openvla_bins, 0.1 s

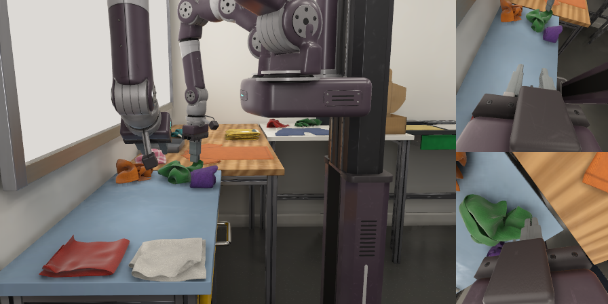R -117 23 1364, -4 98 22, 51 -17 85, 2. L -166 -11 863, -2 38 92, 100 -2 3, 35. Base. Camera 1136, -1 -98 -19

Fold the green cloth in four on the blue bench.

125 121 124 128 123 125 8 128 128 128 128 128 128 96 128 128 128
